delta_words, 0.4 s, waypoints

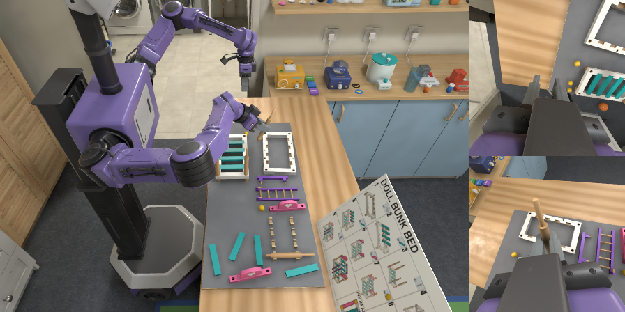R 104 738 852, 67 69 28, 38 1 -92, 15. L 37 736 1122, 0 100 -1, 1 -1 -100, 29. Base. Camera 926, -1 72 69, 100 1 0

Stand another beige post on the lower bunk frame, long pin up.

R left 66 down 17 away 88 tipaway 7 ccw 5 tipright 15 close 15 L right 0 B500500500
